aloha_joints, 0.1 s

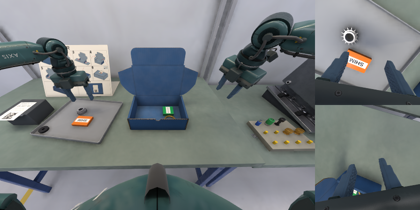R joints 125 58 -110 109 -81 85 -71, 465 -271 172, 25 -1 -97, -84 -50 -21, 43. L joints 119 54 -119 86 -73 86 -145, 505 351 108, 1 0 -100, 14 -99 0, 69. Torso joints 251. Base. Head 0 41. Camera 113 0 407, 75 0 -66, 0 -100 0
[2.068, 0.941, -2.080, 1.494, -1.280, 1.496, -2.529, 0.63, 2.182, 1.006, -1.914, 1.901, -1.409, 1.485, -1.241, 0.39, 0.251, 0.000, 0.000, 0.000, -0.001, 0.720]

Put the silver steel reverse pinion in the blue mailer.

[2.033, 0.994, -2.085, 1.408, -1.318, 1.495, -2.631, 0.63, 2.182, 1.006, -1.914, 1.901, -1.410, 1.485, -1.241, 0.39, 0.251, 0.000, 0.000, 0.000, -0.003, 0.720]
